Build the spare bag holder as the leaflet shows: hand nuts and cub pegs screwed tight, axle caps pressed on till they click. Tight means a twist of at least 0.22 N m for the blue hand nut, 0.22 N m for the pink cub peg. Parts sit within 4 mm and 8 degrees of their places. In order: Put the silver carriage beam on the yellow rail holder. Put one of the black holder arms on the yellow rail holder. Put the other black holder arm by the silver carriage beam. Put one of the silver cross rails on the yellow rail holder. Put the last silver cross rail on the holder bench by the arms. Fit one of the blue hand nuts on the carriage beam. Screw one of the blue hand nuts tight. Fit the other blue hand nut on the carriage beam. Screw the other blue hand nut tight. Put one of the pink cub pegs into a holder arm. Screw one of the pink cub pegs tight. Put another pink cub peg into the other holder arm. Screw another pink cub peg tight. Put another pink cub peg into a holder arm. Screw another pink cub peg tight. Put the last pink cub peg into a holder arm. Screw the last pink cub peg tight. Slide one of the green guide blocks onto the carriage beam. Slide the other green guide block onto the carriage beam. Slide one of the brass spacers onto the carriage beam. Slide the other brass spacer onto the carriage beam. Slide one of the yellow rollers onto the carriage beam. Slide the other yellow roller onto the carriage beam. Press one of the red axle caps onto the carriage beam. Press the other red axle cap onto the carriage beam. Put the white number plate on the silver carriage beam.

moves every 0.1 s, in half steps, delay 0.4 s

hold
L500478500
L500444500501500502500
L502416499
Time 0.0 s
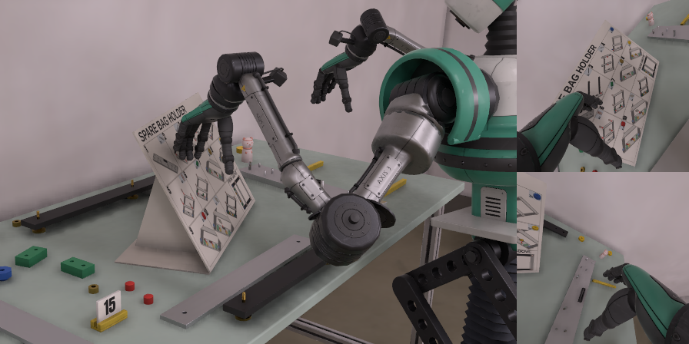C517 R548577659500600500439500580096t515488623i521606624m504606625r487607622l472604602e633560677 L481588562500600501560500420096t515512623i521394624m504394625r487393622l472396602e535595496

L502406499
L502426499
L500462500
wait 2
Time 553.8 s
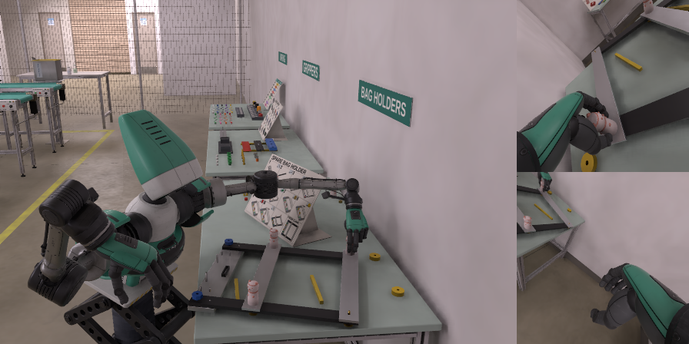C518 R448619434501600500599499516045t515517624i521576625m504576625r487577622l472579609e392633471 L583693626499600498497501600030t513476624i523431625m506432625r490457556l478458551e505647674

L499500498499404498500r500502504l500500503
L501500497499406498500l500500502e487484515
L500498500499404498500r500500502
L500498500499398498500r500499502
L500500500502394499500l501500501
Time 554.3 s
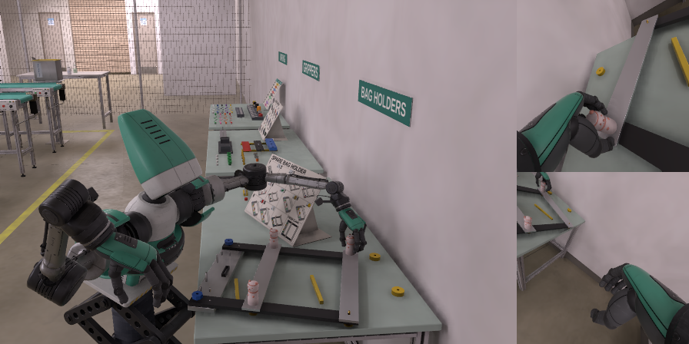C518 R447619434501600500599499516045t515517624i521576625m504576625r487577622l472579609e392633471 L582693626498600499428499569044t514483624i524424625m506424625r490460562l479461557e495644690

L502498499502392499500e538478445
L500498500503390501500
L501498502503388501500e544476415
L500500500501390502500
L500498500503390501500
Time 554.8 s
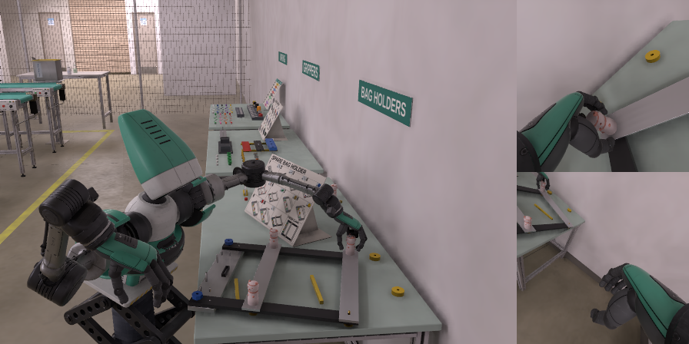C518 R448619434501600500599499516045t515517624i521576625m504576625r487577622l472579609e392633471 L582693626499600498400499498044t514483624i524424625m506424625r490460565l479461559e496641687

L497502499503394501500e536504393
L496500497501424502500
L497500499501456502500
L496498502501482502500
hold
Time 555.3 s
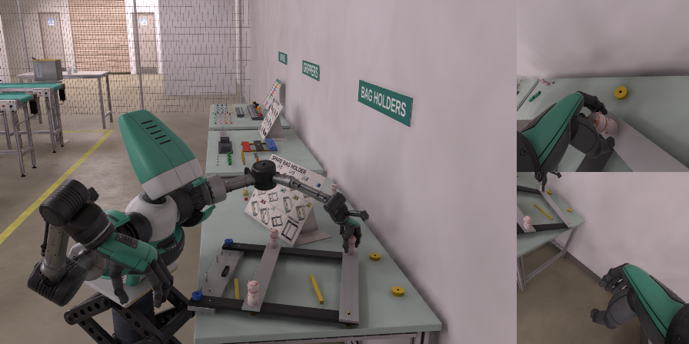C518 R448619434501600500599499517045t515517624i521576625m504576625r487577622l472579609e392633471 L583694627499600498444498417044t514483624i524424625m506424625r490460566l479461560e507637667

hold
hold
hold
L500500500
L500500500
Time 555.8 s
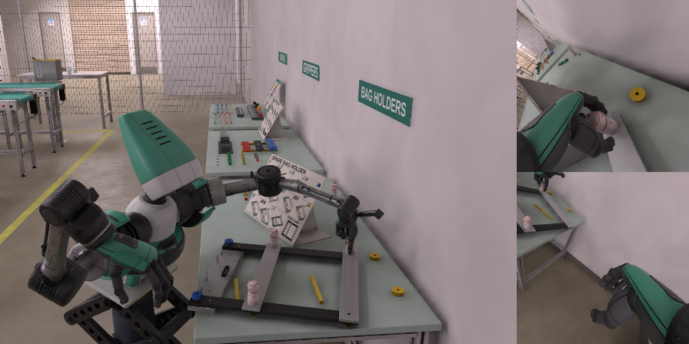C518 R448619434501600500599499517045t515517624i521576625m504576625r487577622l472579609e392633471 L582694626499600498479498402044t514483624i524424625m506424625r490460566l479461560e510638655

L502500499
hold
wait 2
Lt501495500i500505500m500505500
Lt501489500i500510500m500510500
Lt500488500i500511500m500511500
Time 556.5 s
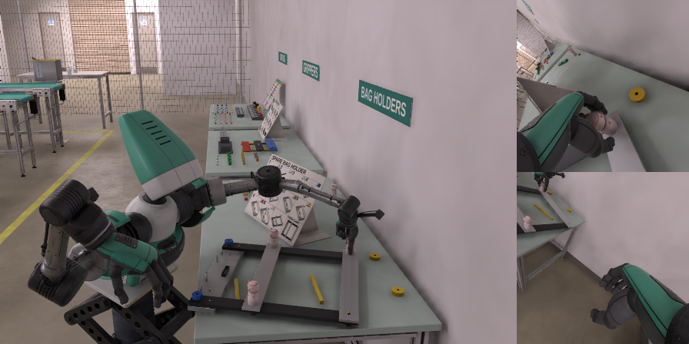C518 R448619434501600500599499516045t515517624i521576625m504576625r487577622l472579609e392633471 L582694626499600499479498402044t514483624i524424625m506424625r490460566l479461560e510638655

Lt500497500i500501500m500501500
Lt501486496i499505498m500505498r500500498l500500498
Lt503472490i498512496m500511495r500500497
L498500501t504465485i498517494m500516493r500500497l500500497
Li498516495r500500497
L499500503500512500500t503466485i498518494m499517493r500500497l501499498
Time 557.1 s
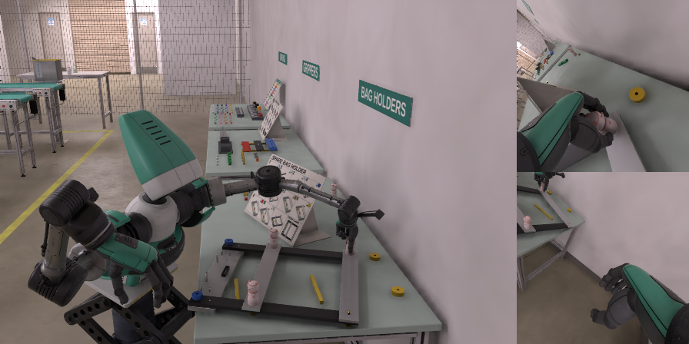C518 R448619434501600500599499516045t515517624i521576625m504576625r487577622l472579609e392633471 L582694626499600498479498402026t515474624i523433625m506433625r490460565l479461559e510638655

L501500502500532500500t503467486r500500497l501499498
L501500502500560500500t503469487i498517495m499516494r500500497l501499498
L499500503498588501500t502472489i498514496m500514495l500500498e473492588
L499500503498604501500t502474491i498513497m500512496r500499497l500500498
L499500503500610500500t501477492i498511497m501511496l500500498
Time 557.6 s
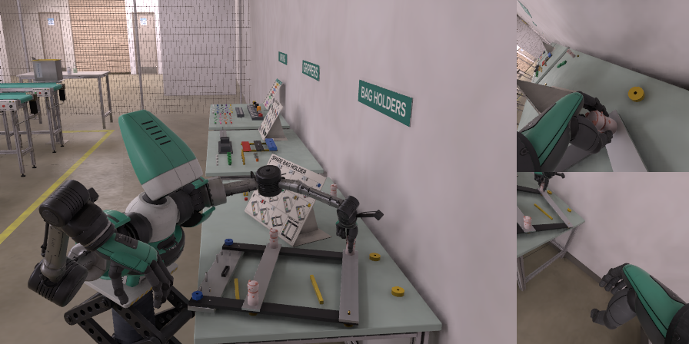C518 R448619434501600500599499516045t515517624i521576625m504576625r487577622l472579609e392633471 L582694626499600499474498403023t516471623i524434624m506434624r490460561l479460556e510638656

L501500502500612500500t501479493i499510497m500510496l500499498e456512589
L501500502498612501500t501482494i499509497m500509496r500499499
L500500500498610501500t501483495i499508498m500508497
L500500500498608501500r499498499
L500500500497606499500t501480494i499510497m500509497
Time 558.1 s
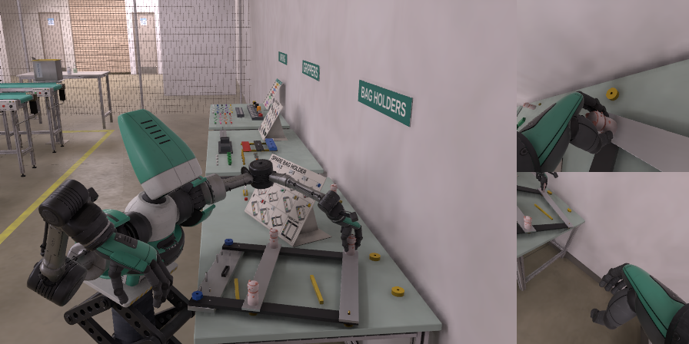C518 R448619434501600500599499517045t515517624i521576625m504576625r487577622l472579609e392633471 L582694626499600499412498452023t516472624i523434625m506434625r490459557l479459552e503638676

L500500500497602499500t501479493
L500500500499598498500t501477493i498511497m500511496e505506496
L500500500500596500500t501477492
L500500500498596501500i498511497
L502500499498598501500
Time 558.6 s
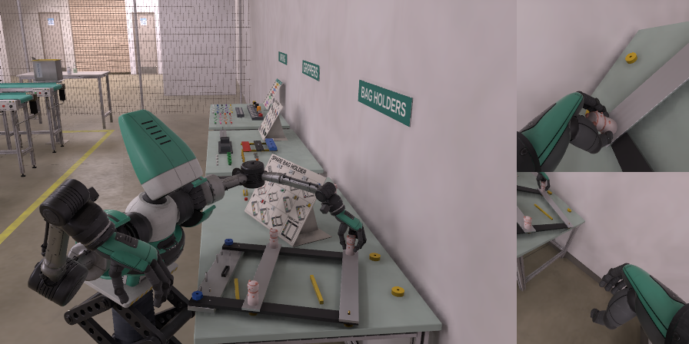C518 R448619434501600500599499517045t515517624i521576625m504576625r487577622l472579609e392633471 L582693626498600499410499543023t516472624i524434625m506434625r490457556l478458551e494643690

L502500499500600500500
L499500498500582500500
L498500496500552500500
L499500498500526500500t501478493m500510496
hold
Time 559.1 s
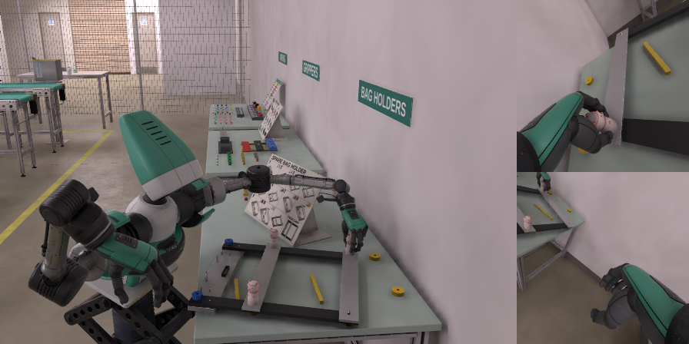C518 R448619434501600500599499516045t515517624i521576625m504576625r487577622l472579609e392633471 L583693626499600499473501596023t515472624i523434625m506434625r490457556l478458551e500645683

hold
Lt501479493i499509497m500509496
Lt501480494m500508497
L499500498502498499500t500490498i500504499m500504499
L499500498502496499500t500501500i499500500m500500501
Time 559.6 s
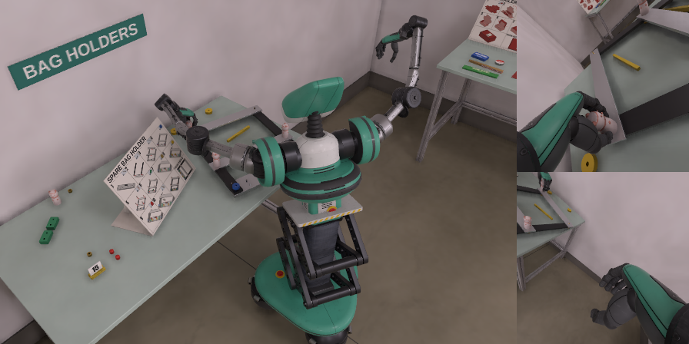C542 R645752727499600501420499560045t515517624i521576625m504576625r487577622l472579609e657765661 L413826691502600501424502436023t515473624i523435625m506434625r490457556l478458551e434779607

L502500501500494500500i500499500m500499500
L500500500t500501500i500498500m500498500
L498500499500484500500t500501499i500497500m500497499
L500500500499464502500t500502500i500496500m500496500e481492451
L499498497500436500500t500508500i500492500m500492500r500502503l500501503
L499498497500410500500t500507501r500502506
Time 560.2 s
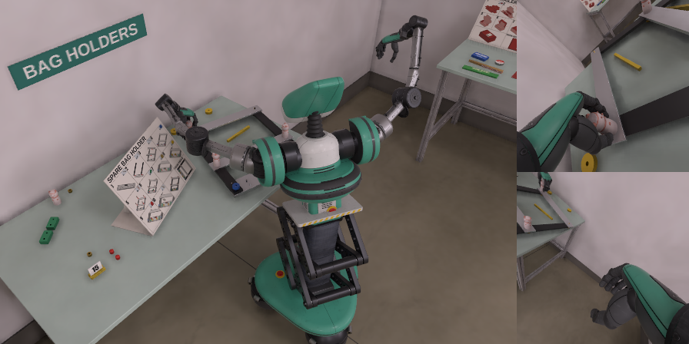C542 R645752727499600500420499560045t515517624i521576625m504576625r487577622l472579609e657765661 L413826691502600501425502434027t515476624i523434625m506434625r490457556l478458551e434779606

L499500497500398500500t500504500r500501504l501503504e481484411
L502498501502400501500r500500502l501501504
L502498501502402501500m500499501r500500502l501501504
L502498501502404501500i500499500
L500498500502404501500r500500502
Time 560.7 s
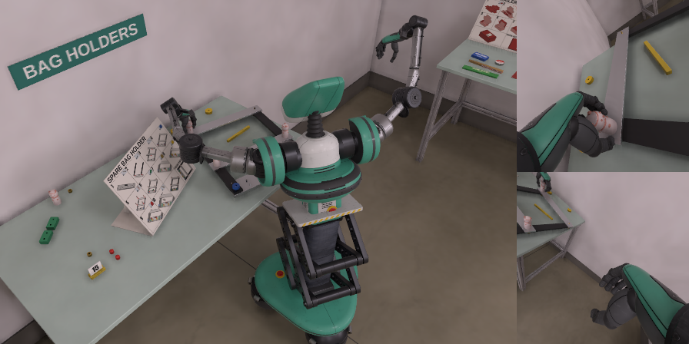C542 R645752726499600500420499560045t515517624i521576625m504576625r487577622l472579609e657765661 L413826691501600499475499403043t515483624i523425625m506425625r490459561l478460555e429777588

L500498500500398500500r500500502l500500502e505480523
L500498500500392500500r500500502l500500501
L498498499499390502500r500500502
L498502499497390501500e522478584
L500500500497388501500
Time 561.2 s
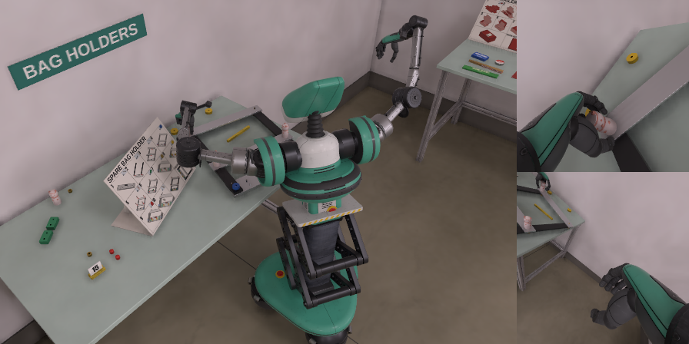C542 R645752727499600500420499560045t515517624i521576625m504576625r487577622l472579609e657765661 L413826690502600500549499413044t515483624i523424625m506424626r490459563l479461558e428775583

L500498500497388501500e541482603
L500498500497388501500
L501498498497394501500
L503502499497424501500
L503500499498456499500
